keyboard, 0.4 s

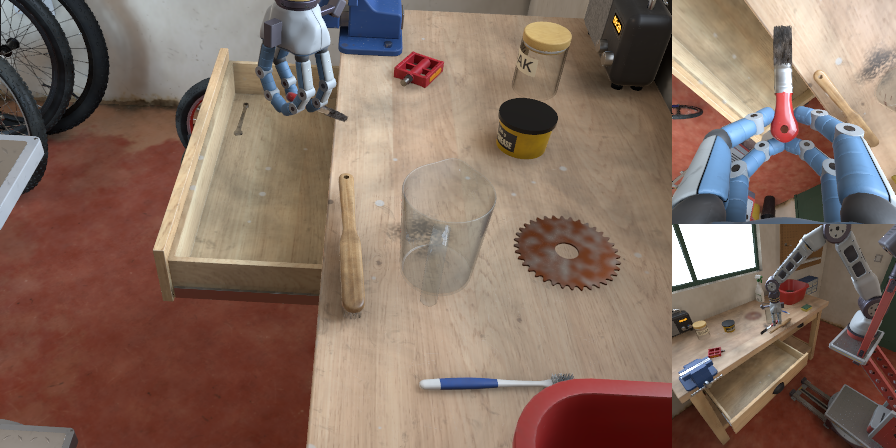R -45 570 869, -4 100 -5, 75 0 -66, 19, tips 18 -17 146, 18 18 146, -18 5 142, -18 -5 142. Camera 890, 2 68 73, 100 -3 0

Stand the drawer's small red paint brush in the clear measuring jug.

> d61 r55 s48 k1 q7 j1 x15
